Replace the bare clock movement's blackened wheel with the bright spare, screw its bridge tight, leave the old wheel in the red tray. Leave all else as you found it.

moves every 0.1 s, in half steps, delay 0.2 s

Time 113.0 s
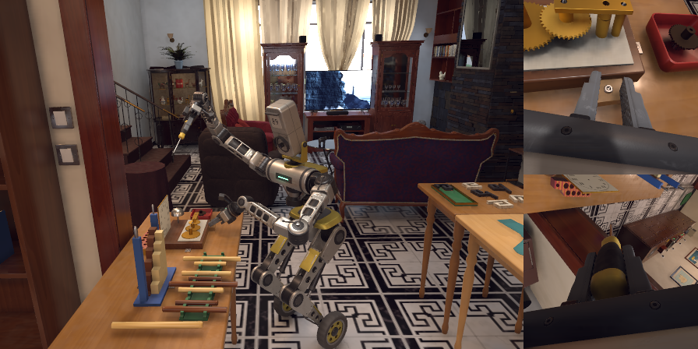C517 R410583696471564429549446431029e445604775 L439687667423557527533500594010e536672608

hold
hold
L500496500
L500490500
L500480500
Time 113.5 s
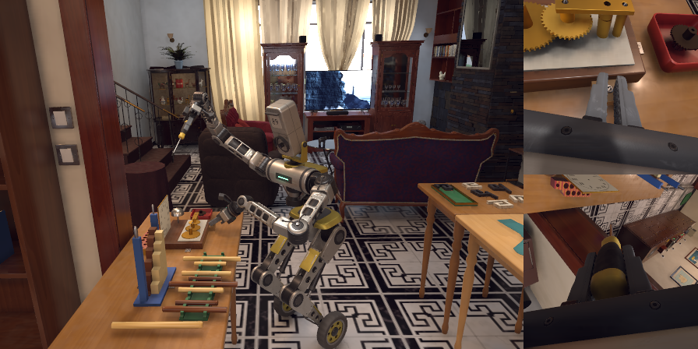C517 R410583696471564429549446431029e445604775 L439687667423558526532500595009e536672608

L499470499
L483452494e483468497
L468438489e472452499
L456440492
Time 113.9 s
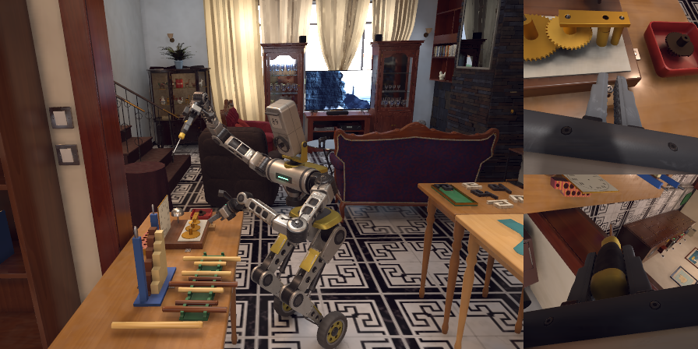C517 R410583696471564429549446431029e445604775 L438680666423558526532500595009e534668607

L449450496
L448470506
L449490513
L460502513
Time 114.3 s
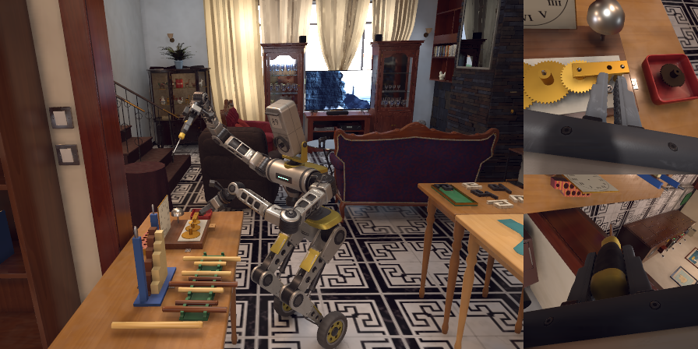C517 R410583696471564429549446431029e445604775 L427669665423558527533500595009e525659611

L474502508
L489500503
hold
hold
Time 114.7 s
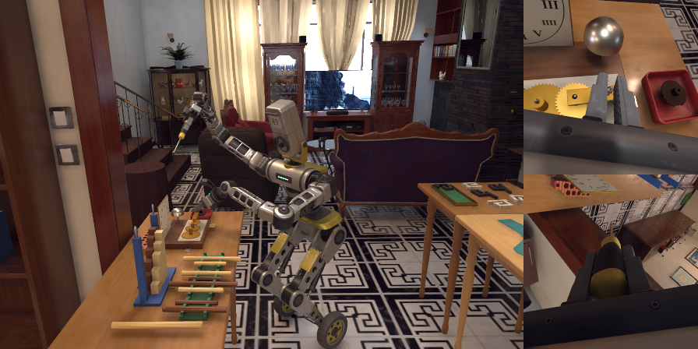C517 R410583696471564429549446431029e445604775 L421669667423558526533500595009e521659615

L501502501
L501504501
L500506500
L500506500
L500506500
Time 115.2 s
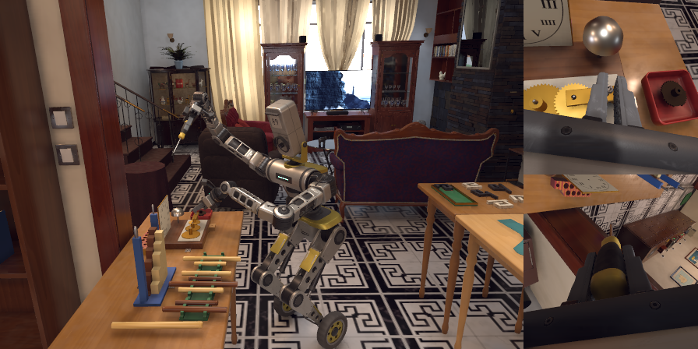C517 R410583696471564429549446431029e445604775 L421670667423558527533500595009e521659615

L500508500
L500508500
L500508500
hold
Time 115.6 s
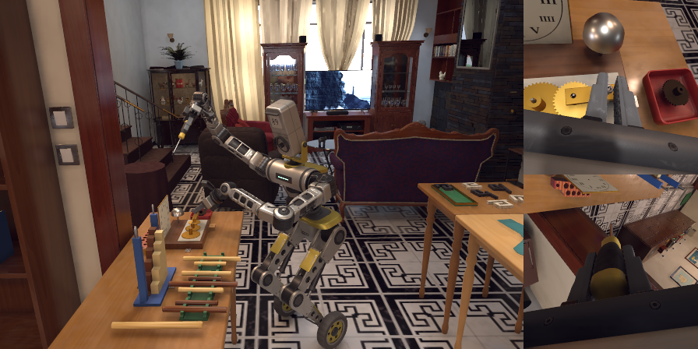C517 R410583696471564429549446431029e445604775 L421672667423558526533500595009e521660615

hold
L500502500500500500517
hold
hold
L500500500
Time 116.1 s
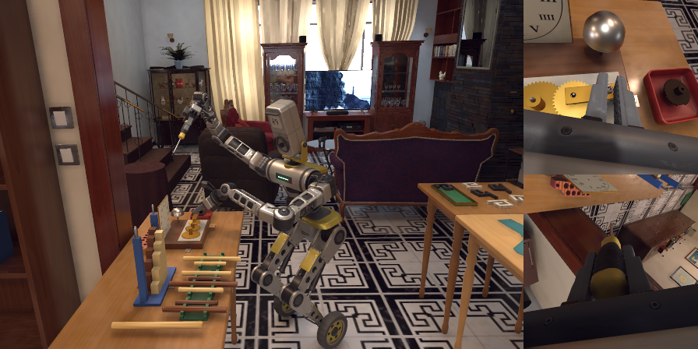C517 R410583696471564429549446431029e445604775 L421672667423558526532500595023e522660615

R503504497504500499500 L509494497
R507514490510500496500 L523484492
R513528476521500491500 L540470490500494500500
R521548464534500487500 L558456491500484500500
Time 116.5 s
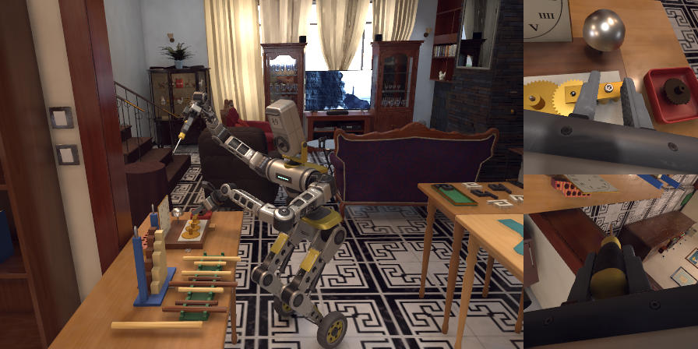C517 R410583696472566431549447430029e445603774 L422672667423558526532500595026e523660613

R525562451543500484500 L571450496500474500500
R524570447546500481500 L575450500500466500500
R524576444546500481500 L564458503501466501500
R522582442546500481500 L545472504500476500500
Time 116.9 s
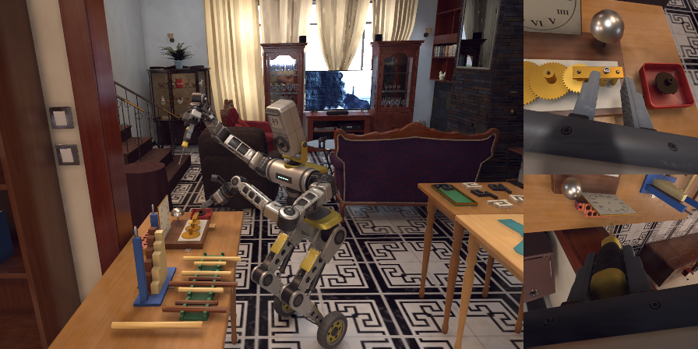C517 R415595687480585451544463418029e446598759 L436662666419557515518500598026e527656609

R521586441544500483500e509498400 L527484502500486500500
R521590441543500484500e518500400
R518584452536500485500e515512414
R512576466526500489500e503522439
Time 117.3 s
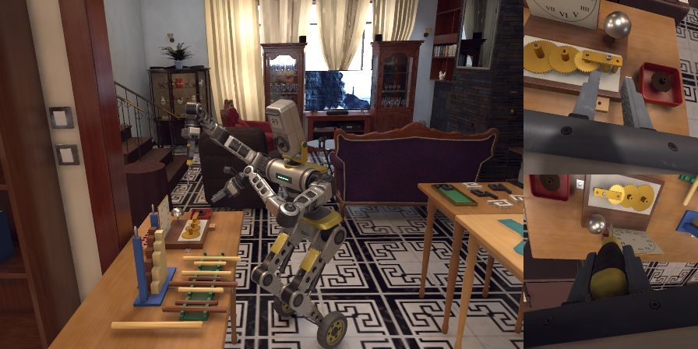C517 R420613674493598484540488409029e448598737 L444657666418557502503500600026e526654609

R506568480514500495500
R503556492506500497500
R501540499
R500526500
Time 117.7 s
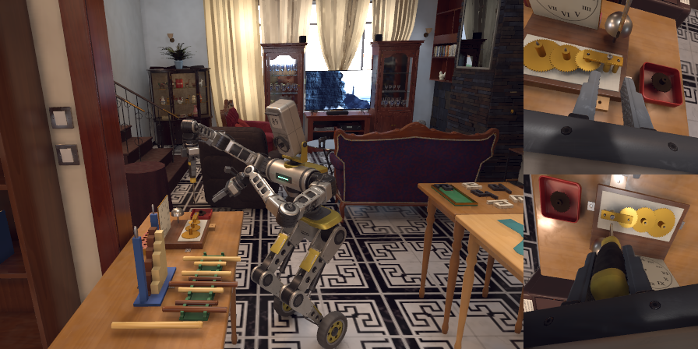C517 R422630667500600501540501408029e447602729 L444657666418557502503500600026e526653609

R500514500
hold
hold
hold
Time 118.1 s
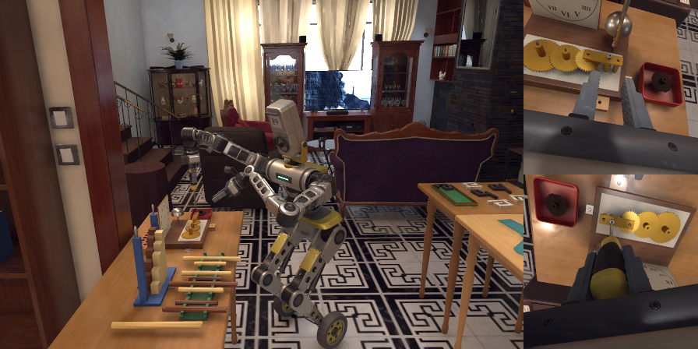C517 R422635667500600501540501408029e445604731 L444657666418557502503500600026e526654609

R499506499
R500514497 L500498500
R500520500
R500518500500508500500
R500512500500550500500
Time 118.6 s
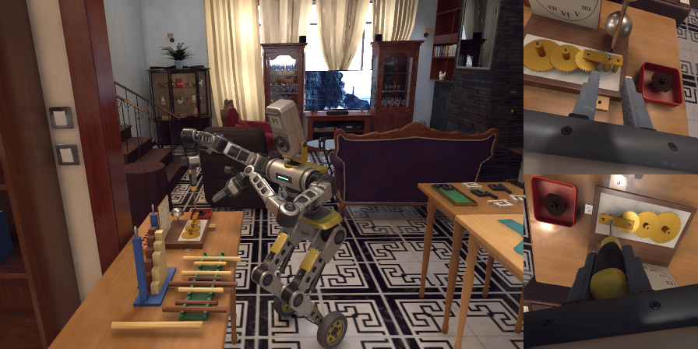C517 R422637667500600501540501408029e444605731 L444657666418557502503500600026e526653609

R500504500500592500500
R500504500501612499500e508488500
R500504500501618499500
R500504500501618499500
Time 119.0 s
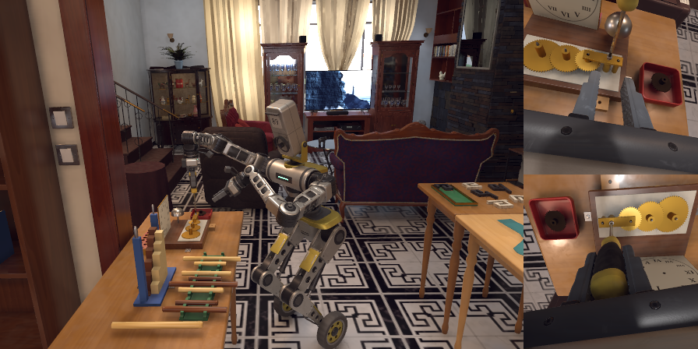C517 R422639667500600501494501400029e445604732 L444656666418557502503500600026e526653609

R501504499501616499500
R501504499501618499500
R501504499501618499500e511484503
R501504499500618500500
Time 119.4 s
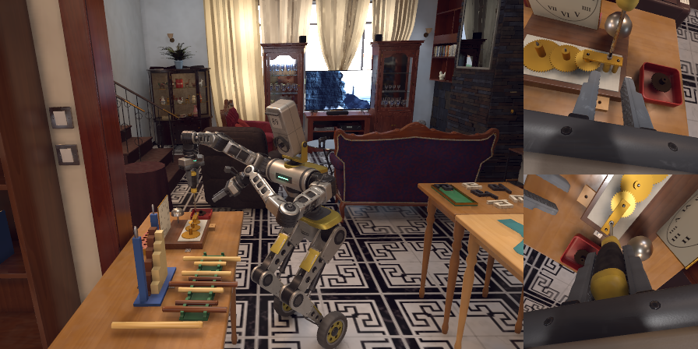C517 R422639667501600500419501441029e446602732 L444656666418557502503500600026e526653609

R501504499500618500500
R501504499500616500500
R500504500499616499500e511484503
R500504500499618499500
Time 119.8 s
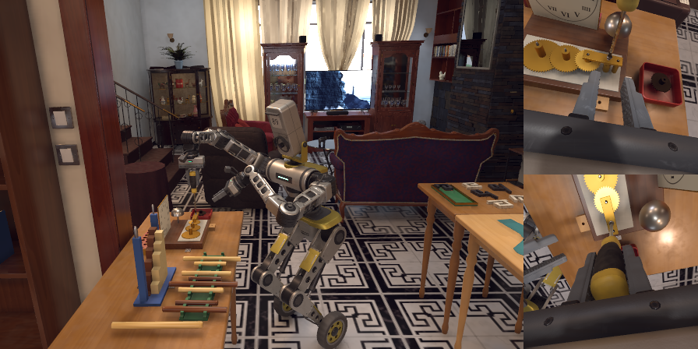C517 R422639667500600499403501526029e448598733 L444656666418557502503500600026e526653609

R501504499499618499500
R500504497501616499500
R500504497500616500500
R501504499500618500500e500500503
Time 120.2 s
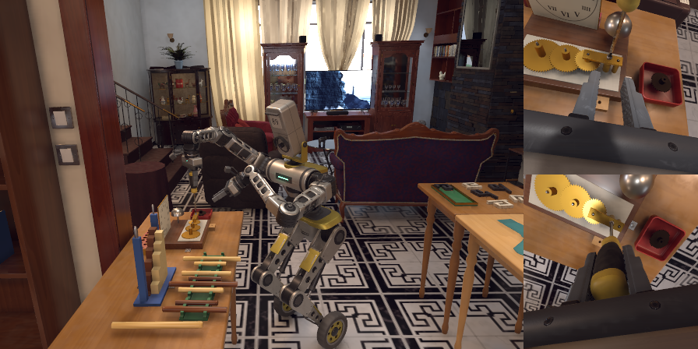C517 R422639667499600499459501591029e451595733 L444656666418557502503500600026e526653609

R500504500499618499500
R499504499499618499500e496504501
R500504500500618500500
R500504500500616500500e500502500
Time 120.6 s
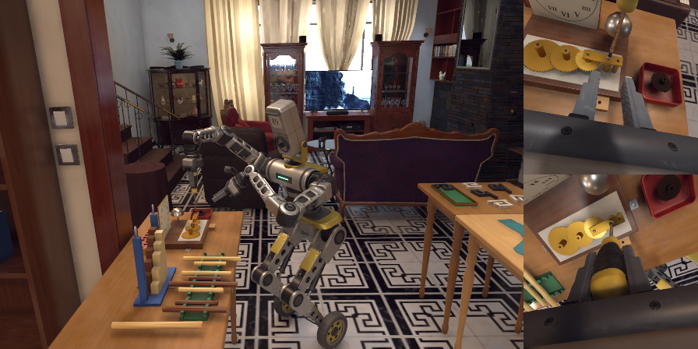C517 R422639667499600499545501589029e451595733 L444656666418557502503500600026e526653609

R500502500500608500500
R499496499500562500500
R500490500500506500500 L500500500
R500488500500448500500
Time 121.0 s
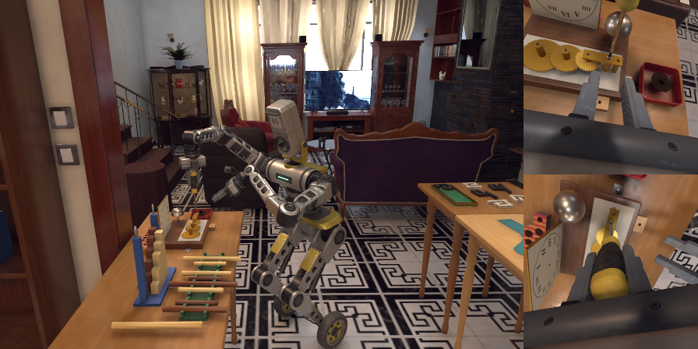C517 R422639667499600500595501530029e452594732 L444656666418557502503500600026e526653609

R500492500500406500500
R500498500500390500500
R500500500500386500500
R500500500500386500500e490510504
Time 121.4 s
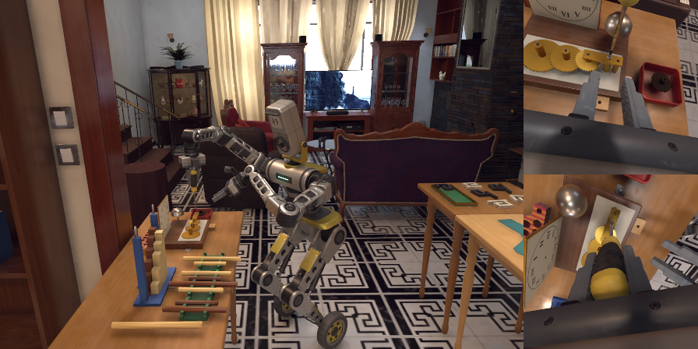C517 R422637667499600500572501570029e450596733 L444656666418557502503500600026e526653609

R501500499500386500500
R501500499500384500500
R500500500500384500500e492510500
R499500501499386499500
